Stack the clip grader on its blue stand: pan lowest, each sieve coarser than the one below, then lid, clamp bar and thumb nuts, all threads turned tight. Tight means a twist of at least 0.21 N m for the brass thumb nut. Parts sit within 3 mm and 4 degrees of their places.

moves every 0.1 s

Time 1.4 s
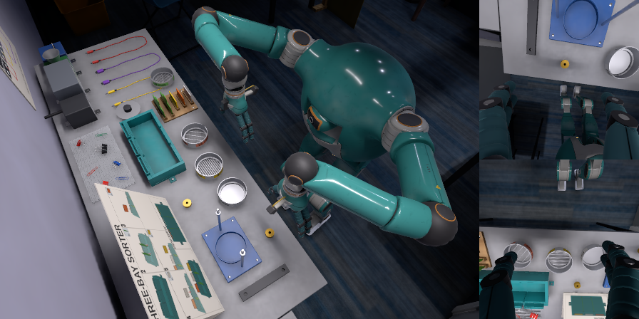C557 R499705416500600499559499419126t500425646i512574647m488574647e475659486 L536705338500600501441500581127t500575645i512426647m488426647e605660311

Rt500501500i500499500m500499500 Lt500499500i500501500m500501500
R500504494500502500500t500509500i500495500m500495500 L505498497t500491500i500509500m500509500
R499509485500505500500t500505500 L513496493500502500500t500488500i500512500m500512500
R498515474500509500500t500504500i500496500m500496500 L522493487500503500500t500489500i500511500m500511500
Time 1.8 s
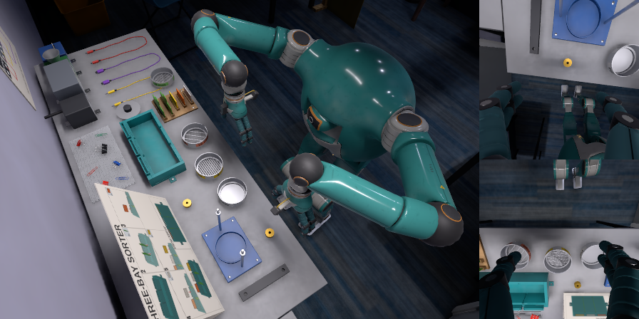C557 R499708412500600499554499416120t500431646i512569647m488569647e475660483 L540704336500600500443500582112t500565646i512436647m488436647e608659311

R498520466500512500500t500502500i500496500m500496500 L530491482500504500500t500492500i500511500m500511500
R498524461500514500500t500503500i500496500m500496500 L534490480500504500500t500494500i500511500m500511500
R498525460500514500500 L534489480500504500500t500494500i500511500m500511500
R497525460500514501500t500502501i500498501m500498501 L528490483500503500500t500494500i500511500m500511500
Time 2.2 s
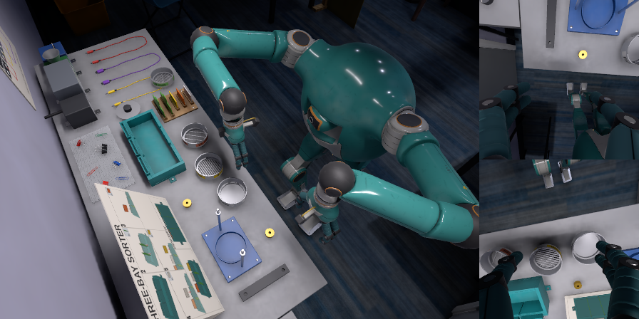C557 R498718395501600500536500407113t500434646i512564647m488564647e475665468 L554699328499600500448499585090t500557646i512449647m488449647e623659309

R497524459499514501500t500511502i500492501m500492501 L520493488500502499500t500493500i500511500m500511500
R497524460499514500500t500502500i500498500m500498500e508508466 L512497493500502499500t500492500i500511500m500511500
R497524462500513500500t500508501i500494501m500494501e510509466 Lt500492500i500511500m500511500
R498519468499511501500t500495498i500504499m500504499 Lt500491500i500512500m500512500
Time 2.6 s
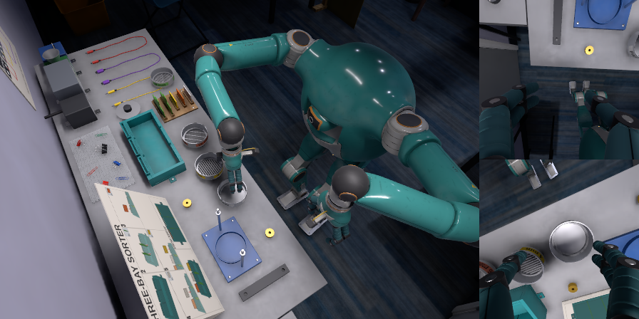C557 R497728378500600501517501401101t500441647i512559648m488559648e478669452 L558698325500600500449500586068t500547646i512463647m488463647e629658310

R499515477499508501500 Lt500491500i500511500m500511500
R499509488499505500500 Lt500491500i500505500m500505500
R500504495 Lt500489500i500504500m500504500
Rt500499500 Lt500489500
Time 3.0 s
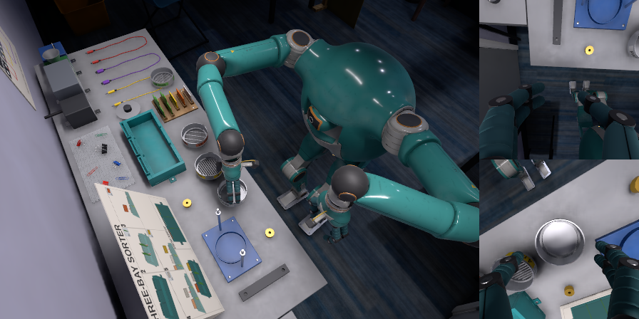C557 R497731374500600500511500401111t500436645i512563647m488563647e481672447 L558698325500600500449500586048t500535646i512471647m488471647e629658310

Lt500493498i500508498m500508498
Lt500496499i500501499m500501499
Lt500498500i500499500m500499500
hold
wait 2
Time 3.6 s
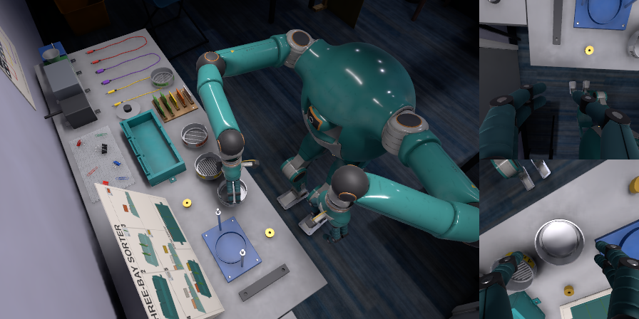C557 R497731374500600500511500401111t500435646i512563647m488563647e480672447 L558698325500600500449500586040t500529646i512472647m488472647e629658310

R499510500
R499520499
R500525499
R500525500
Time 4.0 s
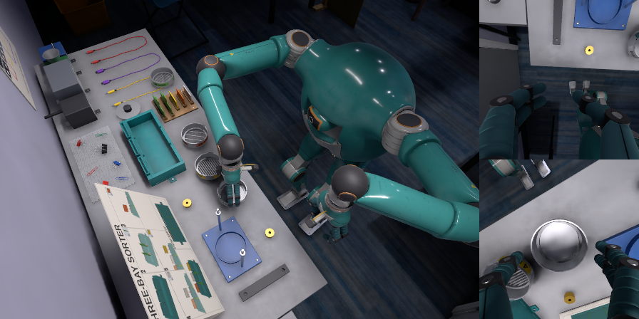C557 R497738373500600500511500401111t500435646i512563647m488563647e480676446 L558698325500600500449500586040t500529646i512472647m488472647e629658310

R500521500
R500515500
R500507500
hold
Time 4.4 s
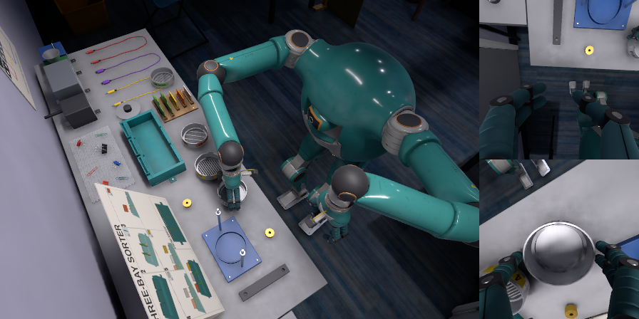C557 R497745373500600500511500401111t500435646i512563647m488563647e480679446 L558698325500600500449500586040t500529646i512472647m488472647e629658310

hold
Rt500505500i500497500m500497500
Rt500506500i500496500m500496500
Ri500496500m500496500
Ri500496500m500496500
Rt500502500i500496500m500496500
Ri500496500m500496500
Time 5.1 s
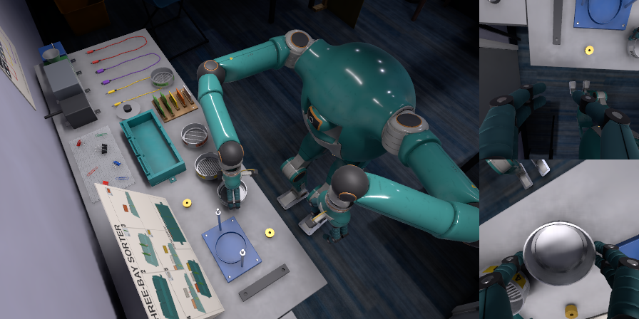C557 R497745373500600500511500401099t500441646i512557647m488557647e480679446 L558698325500600500449500586040t500529646i512472647m488472647e629658310

Rt500502500i500496500m500496500
Rt500503500i500501500m500496500
Rt500502500i500498500m500498500
Rt500507501i500494501m500495501
Rt500513501i500489501m500490501
Rt500514501m500489501
R500498500t500515500i500489500m500488500
R500489500
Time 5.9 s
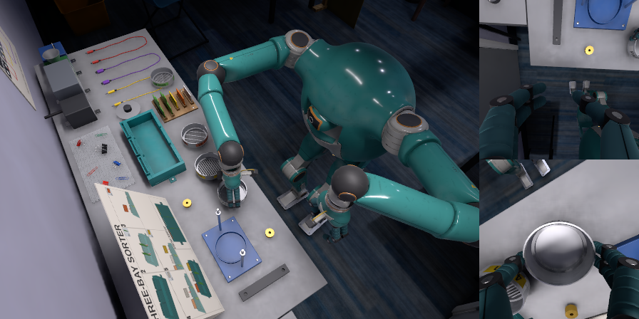C557 R497744374500600500511500401094t500443646i512555647m488555647e480679446 L558698325500600500449500586040t500529646i512472647m488472647e629658310

R500478500i500489500
R500475500e501483500
R500478500
R500487500
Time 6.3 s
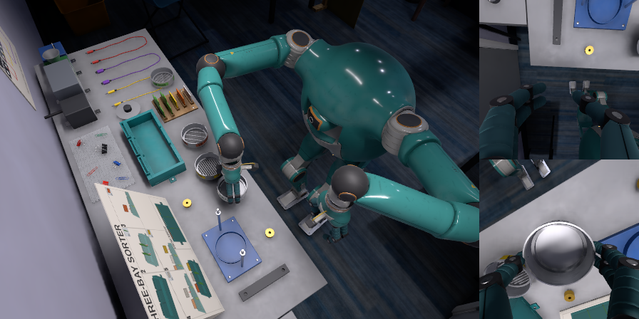C557 R497735373500600499511499401094t500443645i512555647m488555647e480674447 L558698325500600500449500586040t500529646i512472647m488472647e629658310

R500495500
hold
hold
R500488500
R499474502
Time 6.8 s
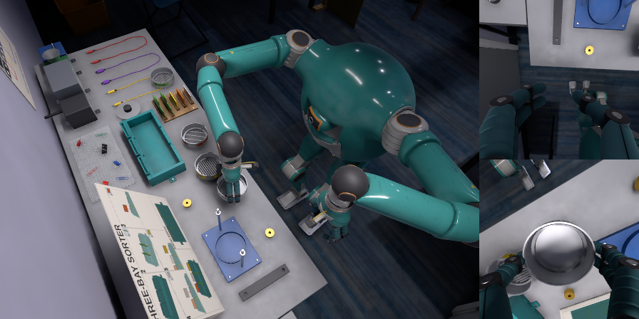C557 R497733374500600500511500401094t500443645i512555647m488555647e480673447 L558698325500600500449500586040t500529646i512472647m488472647e629658310

R496462507500501500500
R492457512
R490453515501502500500
R489454517501502500500e500475515 Le501500500
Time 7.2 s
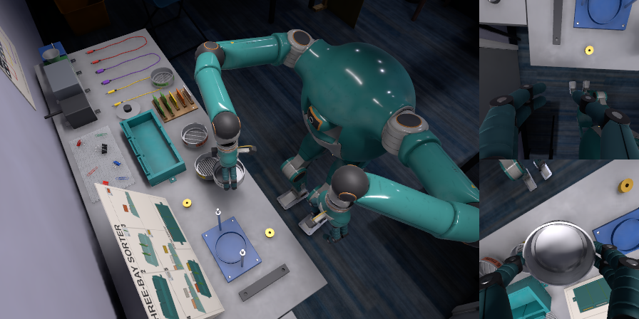C557 R494715378500600500509500400094t500443645i512555647m488555647e480664451 L558698325500600500449500586040t500529646i512472647m488472647e629658310

R489455517500502500500
R489457517500502500500
R491465514500502500500
R494475509
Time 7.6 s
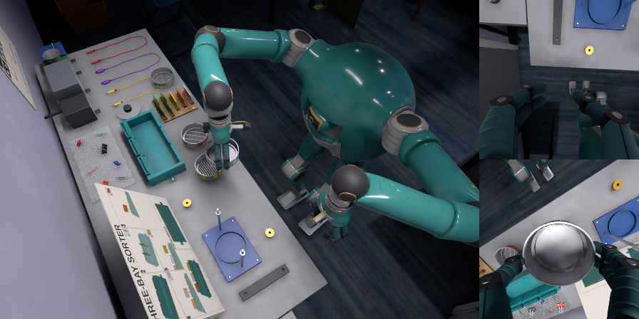C557 R489697385500600499506499400094t500443645i512555647m488555647e480656457 L558698325500600500449500586040t500529646i512472647m488472647e629658310

R497488504
hold
R500500500
hold
B501500500
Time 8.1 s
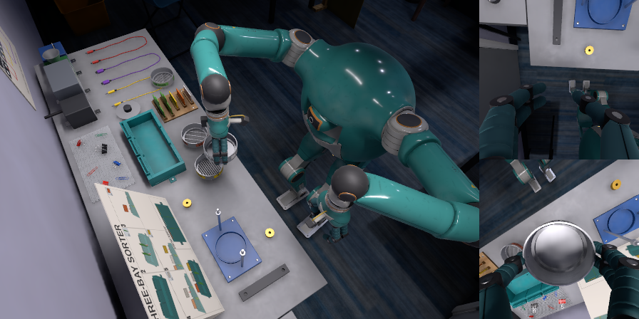C557 R488694386500600500506500400094t500443645i512555647m488555647e480654458 L558698325500600500449500586040t500529646i512472647m488472647e629658310

B508503500
B521507500
L499501497500500500500 B536512500
R497502496501500500500 B548515499
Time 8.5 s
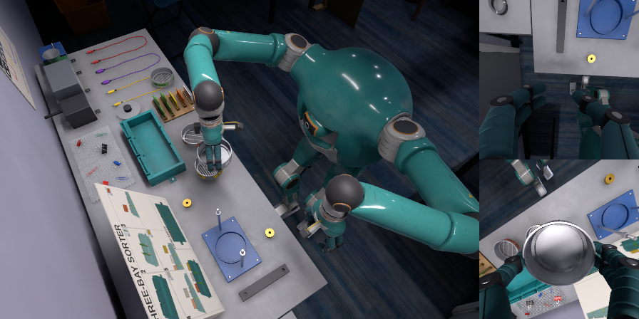C557 R482694377500600499506499400094t500443645i512555647m488555647e475654451 L552698317500600500449500586040t500529646i512472647m488472647e624658303

L497502497 B554517499
B554518499
B548516500
B538512500
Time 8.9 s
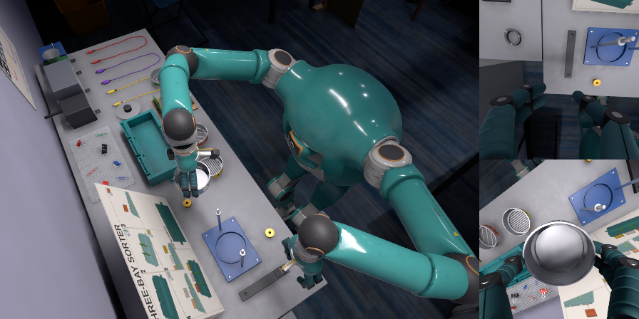C557 R468694358500600500506500400094t500443645i512555647m488555647e462654432 L537699297500600500449500586040t500529646i512472647m488472647e610658284

B524508500
B509503500
hold
L503498503
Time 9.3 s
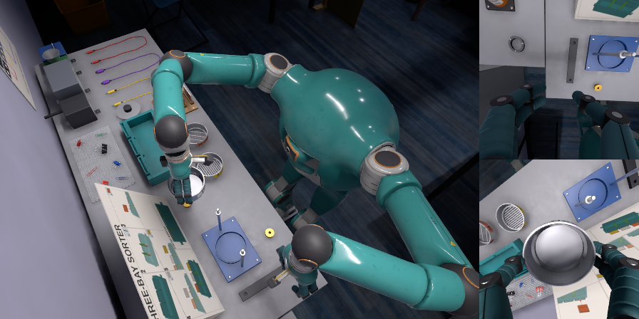C557 R466694355500600500506500400094t500443645i512555647m488555647e458654426 L535698294500600500450500586040t500529646i512472647m488472647e606658278

hold
hold
hold
hold
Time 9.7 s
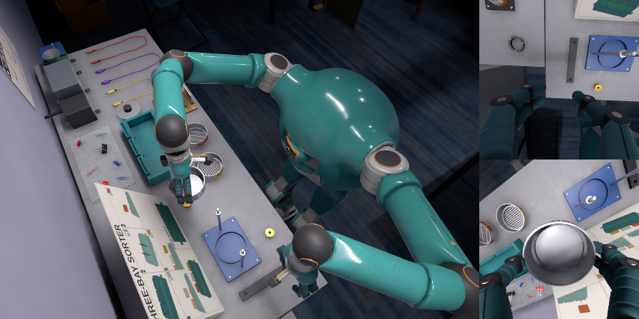C557 R466694355500600500506500400094t500443645i512555647m488555647e458654427 L535698294500600500450500586040t500529646i512472647m488472647e606658279

R502499499
R508500492500503500500
R516500483500506500500
R526501474500509500500
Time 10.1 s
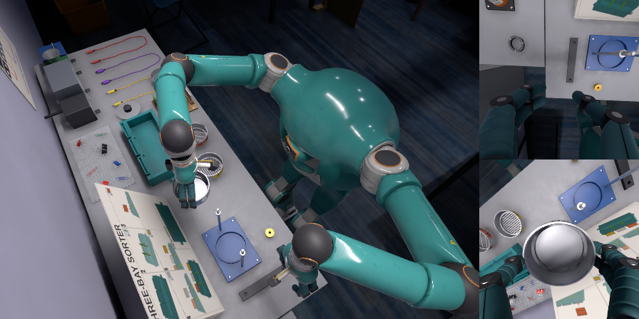C557 R470694350500600500500500400094t500443645i512555647m488555647e459654423 L535698294500600500450500586040t500529646i512472647m488472647e606658279

R532501468500511500500
R535500465500512500500
R535500465499512500500e523493465
R534501466499512501500
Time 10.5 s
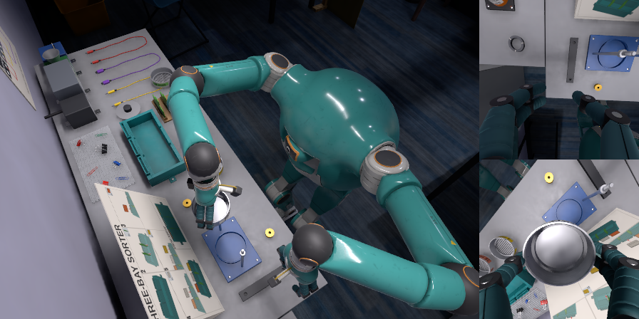C557 R485695335500600500482500402094t500443645i512555647m488555647e467653408 L535698294500600500450500586040t500529646i512472647m488472647e606658278

R532501468499511501500
R526501474500508500500
R518500482500506500500
R509500491
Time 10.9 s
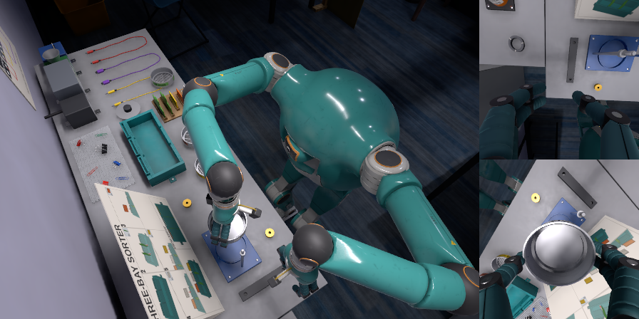C557 R495695325500600501471500404094t500443645i512555647m488555647e477652397 L535698294500600500450500586040t500529646i512472647m488472647e606658278

R503500498499501500500
hold
R499499500
hold
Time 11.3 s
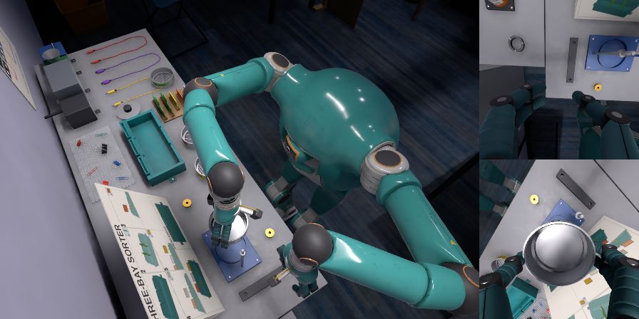C557 R495695325500600500471500404094t500443645i512555647m488555647e478652396 L535698294500600500450500586040t500529646i512472647m488472647e606658278

hold
hold
R502513500
R503527499
R502537499e493515500
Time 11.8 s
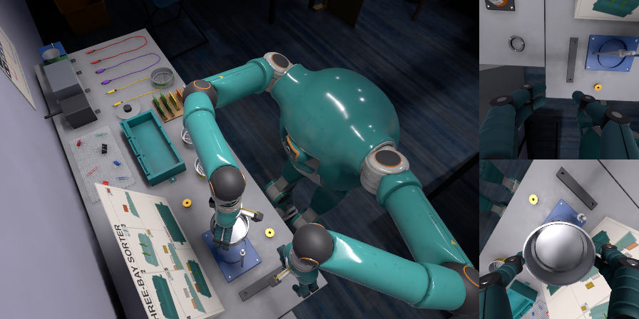C557 R496701325500600500471500404094t500443645i512555647m488555647e476655396 L535698294500600500450500586040t500529646i512472647m488472647e606658278

R501541500
R501544501
R500545501500500499500
R500544500
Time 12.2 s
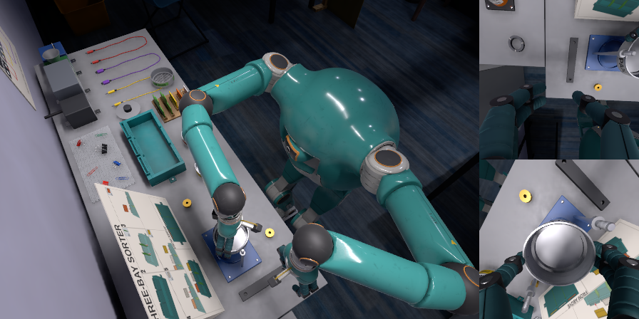C557 R496719325500600500471500404094t500443645i512555647m488555647e473664396 L535698294500600500450500586040t500529646i512472647m488472647e606658279

R500543500e496519499
R500536500e498515498
R501527500
R501514500
